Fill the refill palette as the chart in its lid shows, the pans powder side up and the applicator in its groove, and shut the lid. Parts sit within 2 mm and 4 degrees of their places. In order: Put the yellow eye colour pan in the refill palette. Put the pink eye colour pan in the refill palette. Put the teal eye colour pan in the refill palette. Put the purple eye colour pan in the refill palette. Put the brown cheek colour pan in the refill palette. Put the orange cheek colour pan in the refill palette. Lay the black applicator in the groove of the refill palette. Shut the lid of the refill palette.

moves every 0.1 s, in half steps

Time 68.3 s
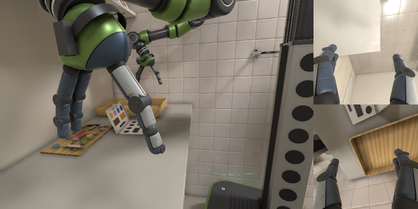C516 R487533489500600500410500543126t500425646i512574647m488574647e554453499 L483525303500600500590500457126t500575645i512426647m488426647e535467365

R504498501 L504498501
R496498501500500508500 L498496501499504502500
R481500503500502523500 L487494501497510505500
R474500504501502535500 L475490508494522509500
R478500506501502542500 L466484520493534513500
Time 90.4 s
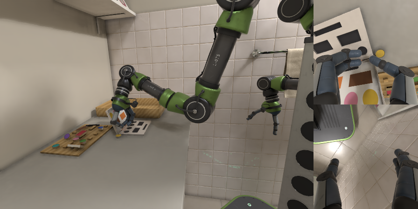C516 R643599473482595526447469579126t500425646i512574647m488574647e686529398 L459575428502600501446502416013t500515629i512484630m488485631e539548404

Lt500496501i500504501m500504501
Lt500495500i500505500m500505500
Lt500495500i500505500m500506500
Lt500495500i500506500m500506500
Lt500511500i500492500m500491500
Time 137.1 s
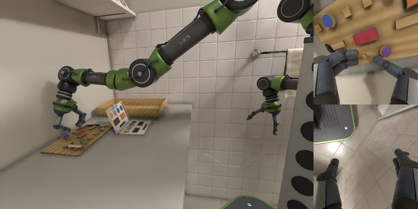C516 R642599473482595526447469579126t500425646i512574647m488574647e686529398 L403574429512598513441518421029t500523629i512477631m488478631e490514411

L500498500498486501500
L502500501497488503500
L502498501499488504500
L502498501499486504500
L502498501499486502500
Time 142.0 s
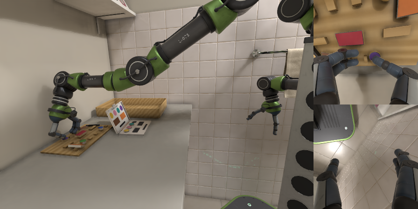C516 R643599473482595526447469579126t500425646i512574647m488574647e686529398 L400579421506599512457514411027t500522629i512477631m488478631e488512409

L496500470
L496500470t500503502
L495500472
Lt500504502
L501498488
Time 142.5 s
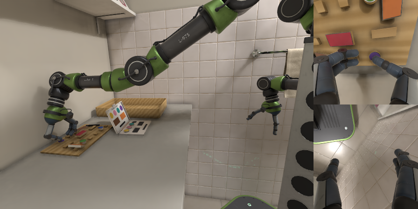C516 R643599473482595526447469579126t500425646i512574647m488574647e686529398 L399579415506599512457514411027t500522629i512477631m488478631e487511406

L502488494t500504502
L503476497
L501472496499504502500t500503501
L502476494497508503500t500499499
L502484494497510503500t500498499
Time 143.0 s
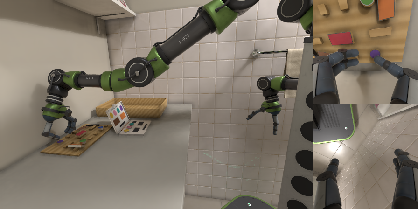C516 R642599473482595526447469579126t500425646i512574647m488574647e686529398 L398576414506599512456514411031t500526631i512477631m488478631e488513406

L500492494497512503500
L500496494497512503500
L498498493497512503500
L500498494495512503500
L500496494495512505500
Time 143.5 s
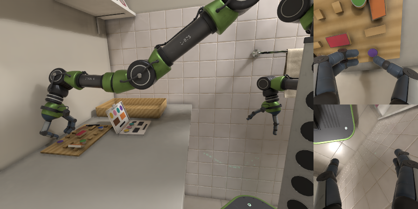C516 R642599473482595526447469579126t500425646i512574647m488574647e686529398 L398575413505599509448511415029t500524630i512477631m488478631e489515405

L500496494495514505500
L500498494497514503500
L500498494497512503500
L498498493497512503500
L500498494495512503500
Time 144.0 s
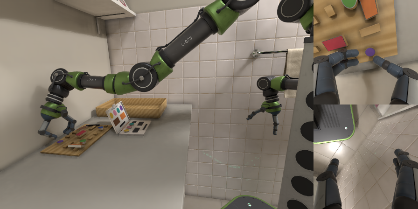C516 R642599473482595526447469579126t500425646i512574647m488574647e686529398 L397575411503600506440506420029t500524630i512477631m488478631e491517405

L500498494495512503500
L500498494495512503500
L500498494497512503500
L500498494497514503500
L500498494497512503500
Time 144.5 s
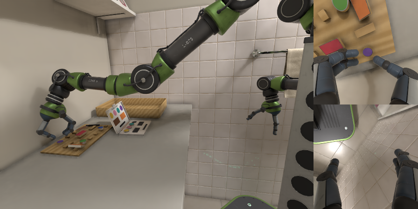C516 R642599473482595526447469579126t500425646i512574647m488574647e686529398 L397575410502600503433503426029t500524630i512477631m488478631e492519405

L500498494495512503500
L500496494495510503500
hold
hold
L502498499500502500500
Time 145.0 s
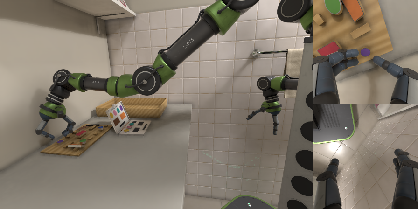C516 R642599473482595526447469579126t500425646i512574647m488574647e686529398 L396575409500600500429500430029t500524630i512477631m488478631e493520405

hold
hold
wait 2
L502506501
L502516499
L502526499
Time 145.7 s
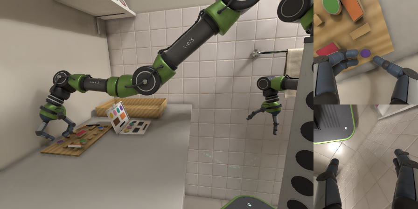C516 R642599473482595526447469579126t500425646i512574647m488574647e686529398 L396577409501600500428500430029t500524630i512477631m488478631e493520404

L501528498
L501528498
L502524501
L502516501
hold
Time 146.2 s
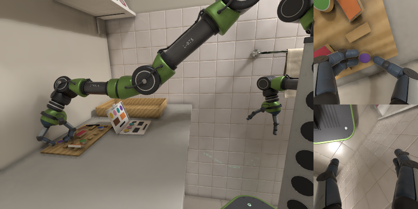C516 R642599473482595526447469579126t500425646i512574647m488574647e686529398 L396582409501600500428500430029t500524629i512477631m488478631e493519404

hold
hold
hold
Lt500495500i500505500m500505500
hold
L504502501i500505500m500505500
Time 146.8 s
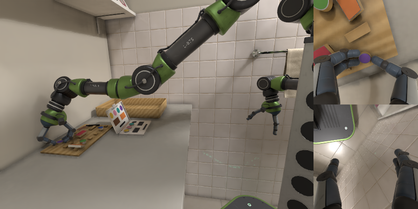C516 R642599473482595526447469579126t500425646i512574647m488574647e686529398 L396582409500600500428500430023t500520629i512480631m488481631e493519404

Lt500496501i500505500m500505500
Lt500501501i500505500m500505500
Lt500499500i500501499m500501499
Lt500499499
hold
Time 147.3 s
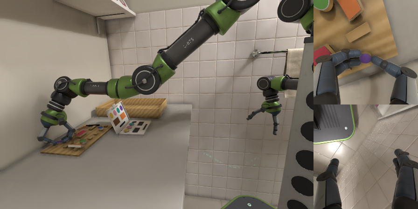C516 R643599473482595526447469579126t500425646i512574647m488574647e686529398 L396582409500600500428500430020t500519629i512483631m488483631e493519405

L504498499t500498499i500501499m500501499
L504490501
L504480501
L502468501
L502464499
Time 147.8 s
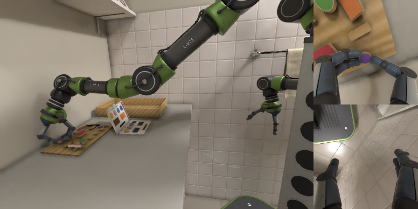C516 R642599473482595526447469579126t500425646i512574647m488574647e686529398 L396580409500600500428500430019t500519629i512482630m488483631e493520404

L502464499
L502472499
hold
hold
hold
hold
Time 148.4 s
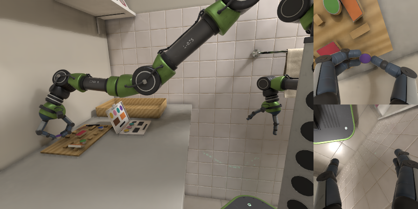C516 R642599473482595526447469579126t500425646i512574647m488574647e686529398 L396575409500600500428500430019t500519629i512482630m488483631e493520404

L502476499
L504454499
L513438499
L530436497
L564456494500498500500
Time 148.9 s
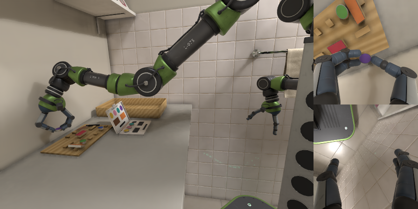C516 R642599473482595526447469579126t500425646i512574647m488574647e686529398 L398567409500600500428500430019t500519629i512482630m488483631e494521404

L598478491
L625498488500496500500
L640506487
L646510489500496500500
L647512493
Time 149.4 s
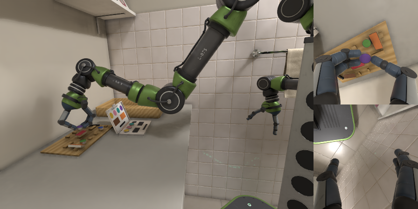C516 R643599473483595526447469579126t500425646i512574647m488574647e686529398 L423566407499600500430499429019t500519629i512482630m488483631e513537402

L644512505501496498500
L642512519501496498500
L633512543499494498500
L623514566
L605514590499496498500
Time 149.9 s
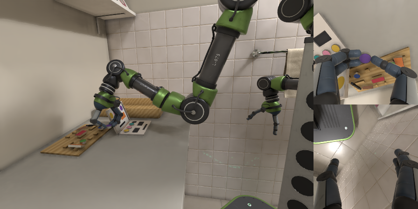C516 R643599473482595526447469579126t500425646i512574647m488574647e686529398 L450569415499600500432499427019t500519629i512482630m488483631e534548400

L587514608501496498500
L569514624501496498500
L554514632501496498500
L543512635501496498500
L538510636
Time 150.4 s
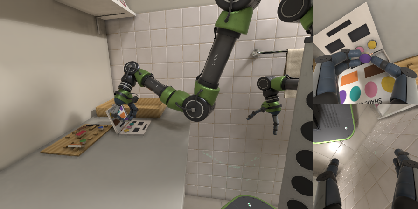C516 R643599473482595526447469579126t500425646i512574647m488574647e686529398 L461572440500600499434499425019t500519629i512482630m488483631e539548407

L534510629502496501500
L531514616
L525520587
L516528558501498498500
L509536529
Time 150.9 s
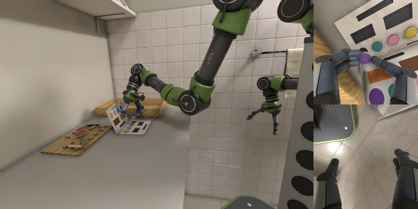C516 R643599473482595526447469579126t500425646i512574647m488574647e686529398 L466576460500600499436500424019t500519629i512482630m488483631e537545416

L505536512
L503526503502500501500
L502514501
hold
hold
hold
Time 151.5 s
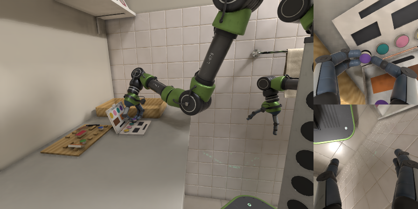C516 R643599473482595526447469579126t500425646i512574647m488574647e686529398 L466580461500600500436500423019t500519629i512482630m488483631e537545416

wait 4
L501500498
hold
hold
L501504498
L501510498
hold
L501506498i500501500m500501500
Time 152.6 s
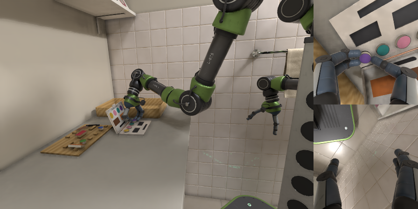C516 R643599473482595526447469579126t500425646i512574647m488574647e686529398 L466582461500600500436500423019t500519629i512482630m488483631e537545416

Lt500499500
Lt500501500i500499500m500499500
Lt500503500i500498500m500498500
hold
Lt500502500
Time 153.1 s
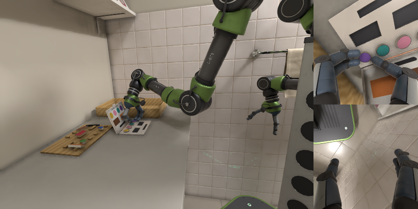C516 R643599473482595526447469579126t500425646i512574647m488574647e686529398 L466582461500600500436500423023t500521628i512481631m488481631e537545416

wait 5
Lt500501501
hold
L502490499
L502470499
L500448500t500500501i500499500m500499500
L500430500
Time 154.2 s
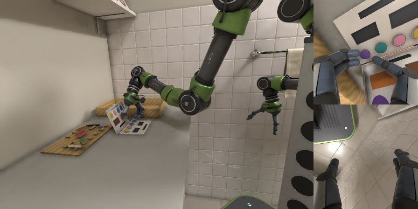C516 R643599473482595526447469579126t500425646i512574647m488574647e686529398 L466577461500600500436500423025t500522630i512480631m488480631e537545416

L499420498
L496418491500504500500
L484420473500510500500t500507500i500493500m500493500
L466424448499522498500
L448426424499532498500
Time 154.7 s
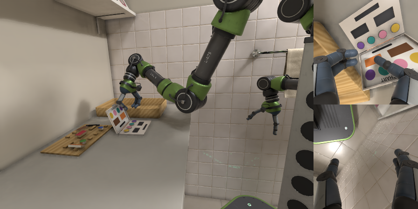C516 R643599473482595526447469579126t500425646i512574647m488574647e686529398 L464563458500600500432500427034t500526630i512475631m488476631e533544418

L436428407499540498500
L429432401501544498500
L422436403501546498500
L417448416501548498500
L410464435501548498500
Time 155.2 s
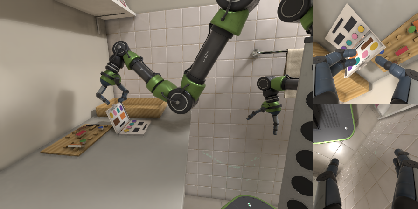C516 R643599473482595526447469579126t500425646i512574647m488574647e686529398 L449550439503600500413503450039t500529630i512473631m488473631e525542412

L402486456501550498500
L394506478501550498500
L390526500502548499500
L387546520502548499500
L387558536502546499500
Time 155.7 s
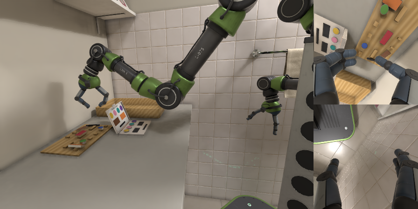C516 R643599473482595526447469579126t500425646i512574647m488574647e686529398 L426553435506600499401506486039t500529630i512473631m488473631e513536410

L387564545504544501500
L398566543504540501500
L420564537504532501500
L445560527504522501500
L471558517502514501500
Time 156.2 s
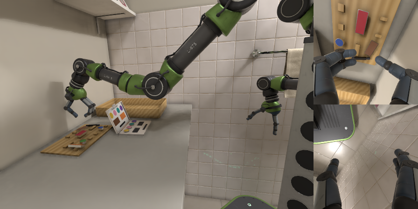C516 R642599473482595526447469579126t500425646i512574647m488574647e686529398 L407566441507600499401507510039t500529630i512473631m488473631e502526412

L487558509
L497554503
L499544502501500502500
L502526501
hold
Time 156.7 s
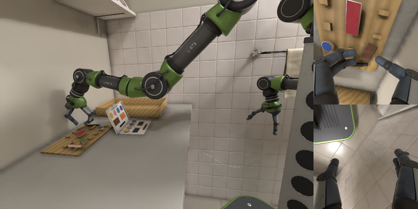C516 R642599473482595526447469579126t500425646i512574647m488574647e686529398 L406575442507600499401507512039t500529630i512473631m488473631e501526412

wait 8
L504498501
hold
hold
hold
L500506500
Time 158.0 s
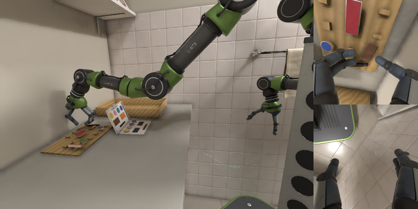C516 R642599473482595526447469579126t500425646i512574647m488574647e686529398 L406575443506600499401506512039t500529630i512473631m488473631e502526412

L499516502
L498524501
L499528504
L499526502
L502524501
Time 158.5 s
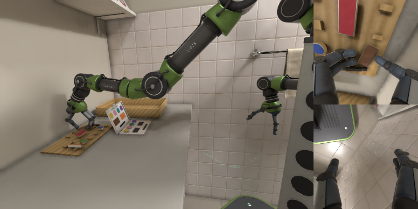C516 R642599473482595526447469579126t500425646i512574647m488574647e686529398 L406581443506600499401506512039t500529630i512473631m488473631e501526412

L502514501
hold
hold
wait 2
Lt500495501i500505500m500505500
hold
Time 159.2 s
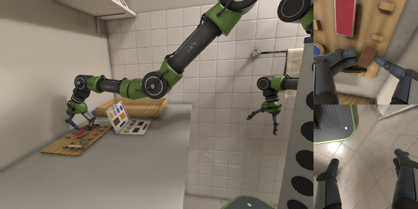C516 R643599473482595526447469579126t500425646i512574647m488574647e686529398 L405582443506600499401506512038t500528629i512473631m488473631e501526412

L504500499t500495500i500505500m500505500
L504492499t500495500i500505500m500505500
L504482499t500495500i500505500m500505500
L502472499t500495500i500505500m500506500
L502466499t500495500i500505500m500506500
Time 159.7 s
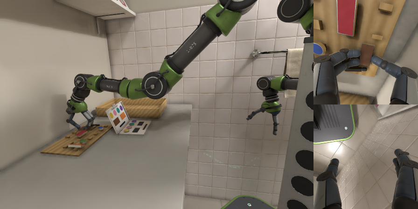C516 R642599473482595526447469579126t500425646i512574647m488574647e686529398 L405580443506600499401506512023t500520629i512481631m488480631e501526412

L502464499t500495500i500505500m500506500
L502472499t500495500i500505500m500506500
L502482501t500495500i500505500m500506500
L502490501t500495500i500505500m500506500
Lt500495500i500505500m500506499
